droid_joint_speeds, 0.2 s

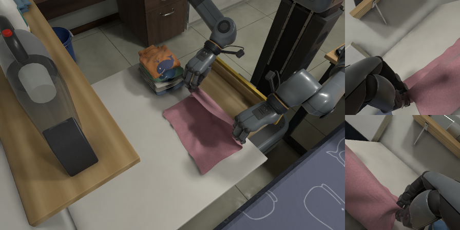R joints 38 44 -88 115 -17 -73 99, 464 -15 827, 27 4 -96, 95 11 28, 0, tips 16 41 122, 24 55 124, 6 56 124, -13 51 121. L joints -14 11 9 117 -152 62 161, 486 230 848, 15 -4 -99, -97 17 -15, 0, tips 15 -39 124, 24 -51 125, 6 -48 124, -13 -47 121. Torso joints 687. Base. Camera 879 423 1496, -34 -47 -82, -81 58 0

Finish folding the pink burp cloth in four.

[-0.03, -0.10, -0.03, -0.23, -0.24, 0.01, 0.15, 1.00, 0.000, 0.000, 0.000, 0.000, 0.000, 0.000, 0.000, 0.000, 0.000, 0.000, 0.000, 0.000, 0.26, 0.04, -0.06, -0.32, -0.10, -0.04, 0.05, 1.00, 0.000, 0.000, 0.000, 0.000, 0.000, 0.000, 0.000, 0.000, 0.000, 0.000, 0.000, 0.000, -0.003, 0.000, 0.000, 0.00]
